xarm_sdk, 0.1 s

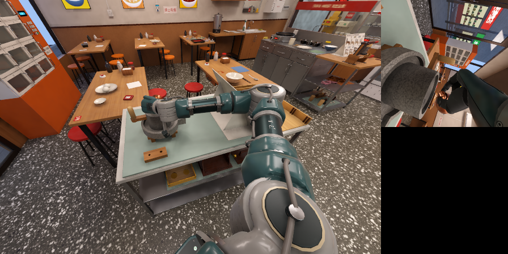R 631 -287 1021, 65 -62 -45, 69 72 1, 7, tips 16 30 125, 16 59 126, 7 45 63, -10 43 56, -22 42 50. Base. Head -42 44. Camera 114 -60 1392, 53 -48 -70, -67 -74 0
arm.set_servo_cartesian([631.4, -286.6, 1020.9, 179.1, 63.3, 135.5])
arm.set_gripper_position(59)
arm.move_thumb(15.5, 30.4, 124.6)
arm.move_index(15.6, 59.0, 125.6)
arm.move_middle(6.8, 45.2, 62.8)
arm.move_ring(-9.9, 42.8, 55.6)
arm.move_little(-22.1, 41.5, 50.4)
base.move(0.0, 0.0, 0.0)
head.move(-42.1, 43.9)

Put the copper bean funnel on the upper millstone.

arm.set_servo_cartesian([636.4, -284.6, 1019.5, 179.8, 64.8, 124.6])
arm.set_gripper_position(0)
arm.move_thumb(15.8, 44.4, 120.5)
arm.move_index(17.7, 45.0, 120.7)
arm.move_middle(6.7, 45.2, 62.2)
arm.move_ring(-10.0, 42.2, 56.2)
arm.move_little(-21.6, 41.5, 50.8)
